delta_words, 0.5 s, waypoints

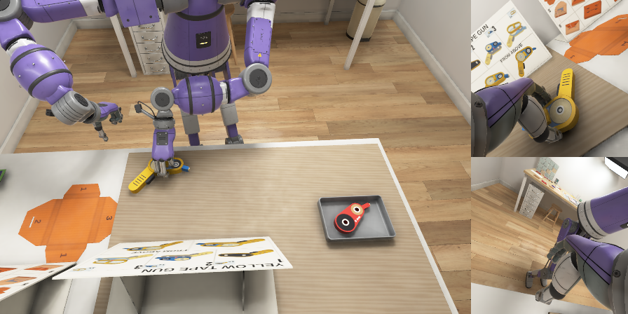R -425 713 641, 0 100 0, 21 0 98, 70, tips 15 4 124, 24 89 126, 6 89 125, -10 41 66. L -233 763 520, 0 100 -1, 1 1 100, 52, tips 15 -9 124, 24 -78 125, 6 -76 125, -10 -37 59. Base. Camera 1591, 0 81 59, 100 0 0

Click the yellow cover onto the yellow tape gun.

R left 1 down 1 near 1 tipaway 0 close 1t500500500i500500500m500500500r500500500 L right 1 down 3 away 1 tipaway 1 close 14t507446481i498527493m499524493r500500500 B500500500
